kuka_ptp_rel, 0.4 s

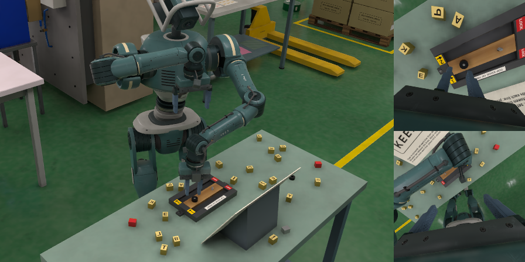R joints 112 26 -83 110 -66 98 -93, 349 -51 369, 0 0 -100, 0 -100 0, 110. L joints 77 -1 -97 69 81 -79 -121, 459 -72 75, -1 -1 -100, 22 97 -1, 34. Torso joints 493. Base. Camera 1699 -619 1163, -78 34 -52, 37 93 6

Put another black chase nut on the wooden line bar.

R: PTP_REL {A1 0.03, A2 -0.21, A3 -0.03, A4 -0.13, A5 0.00, A6 0.01, A7 0.06}
L: PTP_REL {A1 0.00, A2 0.16, A3 0.02, A4 0.18, A5 -0.01, A6 0.04, A7 0.01}
SET_base({forward 2.9, left -58.7, turn_left 5.83})
